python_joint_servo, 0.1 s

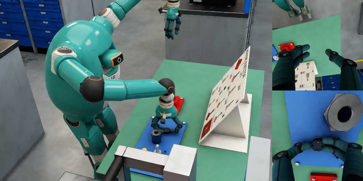R joints 91 64 -90 96 -85 73 43, 486 -242 910, 0 -1 -100, -99 -13 0, 25, tips 0 -23 129, 12 19 130, -12 20 130. L joints 122 78 -88 109 -60 94 130, 394 232 1155, 0 -1 -100, 25 97 -1, 42, tips 0 30 146, 12 -29 147, -12 -30 147. Torso joints 483. Base. Camera 787 -1260 1849, -32 76 -56, 94 34 -7
right.servo_j([1.593, 1.109, -1.565, 1.675, -1.480, 1.281, 0.752])
right.gripper.move(0.025)
right.move_thumb(0.000, -0.023, 0.129)
right.move_index(0.012, 0.019, 0.130)
right.move_middle(-0.012, 0.020, 0.130)
left.servo_j([2.130, 1.366, -1.540, 1.894, -1.055, 1.636, 2.272])
left.gripper.move(0.042)
left.move_thumb(0.000, 0.030, 0.146)
left.move_index(0.012, -0.029, 0.147)
left.move_middle(-0.012, -0.030, 0.147)
torso.move(0.483)
base.move(0.000, 0.000, 0.000)

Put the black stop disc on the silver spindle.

right.servo_j([1.634, 1.124, -1.544, 1.689, -1.447, 1.329, 0.801])
right.gripper.move(0.011)
right.move_thumb(0.000, -0.020, 0.128)
right.move_index(0.012, 0.016, 0.129)
right.move_middle(-0.012, 0.018, 0.129)
left.servo_j([2.130, 1.368, -1.540, 1.895, -1.055, 1.635, 2.272])
left.move_index(0.012, -0.028, 0.147)
